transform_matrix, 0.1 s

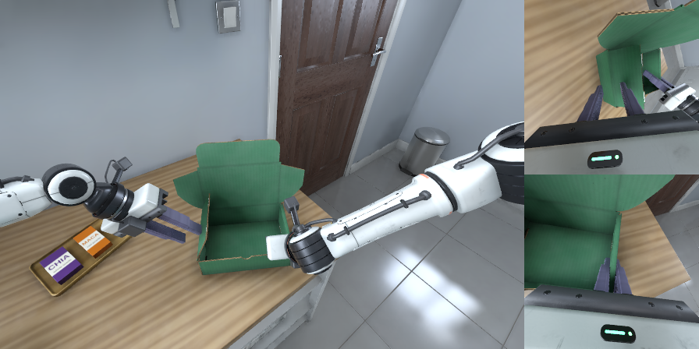R 495 -115 800, 58 0 -81, 0 -100 0, 9. L 493 129 884, 14 -54 -83, 0 -84 55, 42. Base. Camera 153 -10 1356, 74 -9 -66, -12 -99 0
right matrix: 0.814 -0.002 0.580 0.495 -0.004 -1.000 0.002 -0.115 0.580 -0.004 -0.814 0.800; gripper: 0.009
left matrix: 0.990 0.001 0.142 0.493 0.078 -0.837 -0.541 0.129 0.119 0.547 -0.829 0.884; gripper: 0.042
base: 0.000 0.000 0.000

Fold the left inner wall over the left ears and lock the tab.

right matrix: 0.816 0.004 0.578 0.495 0.000 -1.000 0.006 -0.114 0.578 -0.005 -0.816 0.797; gripper: 0.000
left matrix: 0.990 0.000 0.138 0.495 0.078 -0.825 -0.560 0.109 0.114 0.566 -0.817 0.869
